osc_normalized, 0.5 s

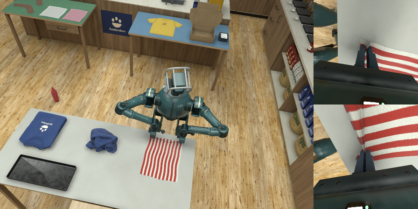R 295 -119 814, 0 1 -100, 100 -1 0, 3. L 296 128 815, 1 -1 -100, 100 1 1, 7. Base. Camera 1494 -4 2618, -66 -6 -75, -18 98 7

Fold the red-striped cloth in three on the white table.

[0.042, -0.012, 0.158, 0.000, 0.000, 0.000, 0.92, 0.033, -0.010, 0.156, -0.002, 0.000, -0.006, 0.99, 0.000, 0.000, 0.000]
